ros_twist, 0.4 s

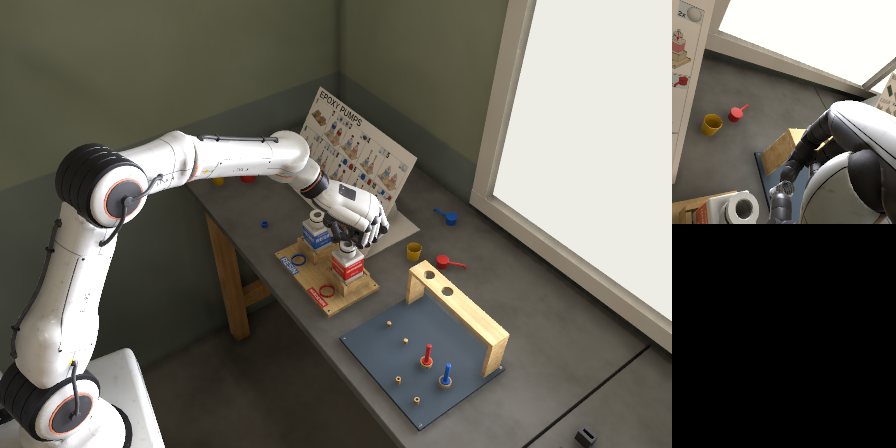R 716 173 991, 4 -5 -100, 84 -54 6, 4, tips 25 47 154, 26 82 156, 9 63 90, -14 59 80, -31 59 72. Base. Camera 241 -658 1942, 33 65 -68, 89 -46 -1

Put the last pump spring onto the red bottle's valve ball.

twist: {linear: {x: -0.016, y: 0.067, z: -0.028}, angular: {x: 0.01, y: 0.00, z: 0.38}}
gripper: {position: 0.000}
thumb: {thumb_x: 0.000, thumb_y: 0.000, thumb_z: 0.000}
index: {index_x: 0.000, index_y: 0.000, index_z: 0.000}
middle: {middle_x: 0.000, middle_y: 0.003, middle_z: -0.003}
ring: {ring_x: 0.000, ring_y: 0.000, ring_z: 0.000}
little: {little_x: 0.000, little_y: 0.000, little_z: 0.000}
cmd_vel: {linear: {x: 0.000, y: 0.000}, angular: {z: 0.000}}
